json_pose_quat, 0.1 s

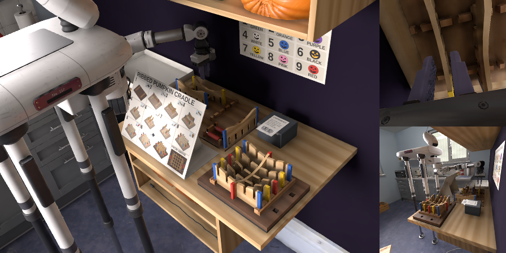R 758 35 133, 0 0 -100, -100 6 0, 20. Base. Camera -325 -1027 1034, 52 59 -62, 68 -72 -11
{"arm": {"position": [0.758, 0.035, 0.133], "rotation": [0.002, 0.684, -0.729, 0.000], "gripper": 0.020}, "base": [0.000, 0.000, 0.000]}

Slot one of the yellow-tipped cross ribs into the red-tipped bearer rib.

{"arm": {"position": [0.764, 0.045, 0.091], "rotation": [0.001, 0.684, -0.729, 0.001]}}
